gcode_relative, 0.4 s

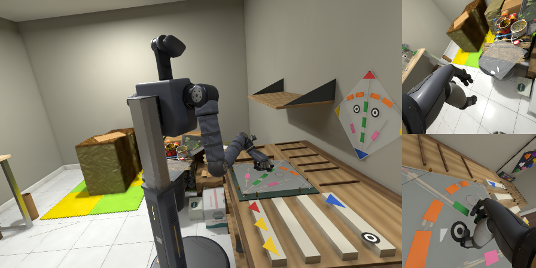R 337 -376 878, -1 -9 -100, -6 -99 9, 23, tips 16 20 106, 16 74 108, 6 43 74, -10 40 66, -22 39 60. L 400 439 1064, 0 0 -100, 0 -100 0, 33, tips 15 -23 125, 24 -71 126, 6 -71 125, -10 -40 66, -21 -39 59. Base. Camera -640 -823 1427, 71 65 -27, 65 -76 -11

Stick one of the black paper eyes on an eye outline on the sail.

T1 G91 G1 X12.2 Y-0.9 Z-4.9
